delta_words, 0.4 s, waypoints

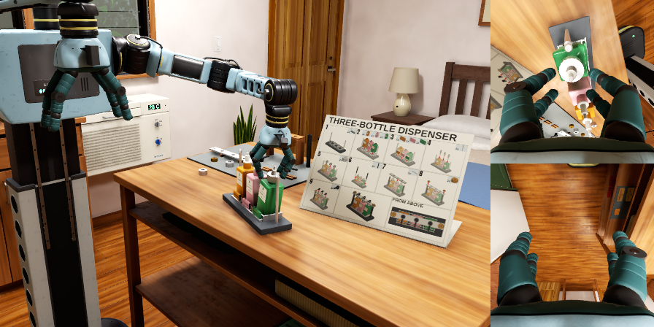R -274 165 776, 0 100 0, 74 0 67, 112, tips 19 -66 131, 19 66 131, -19 66 131, -19 -66 131. L 72 397 1167, -8 99 9, -98 -7 -18, 46, tips 19 31 131, 19 -31 131, -19 -31 131, -19 31 131. Base. Camera 548, 0 31 95, 100 -1 0

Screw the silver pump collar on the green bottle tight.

R right 0 tipaway 0 L right 2 up 2 near 7 tipaway 3 ccw 1 tipleft 2 close 1t500501500i500500500m500500500r500500500 B500500500
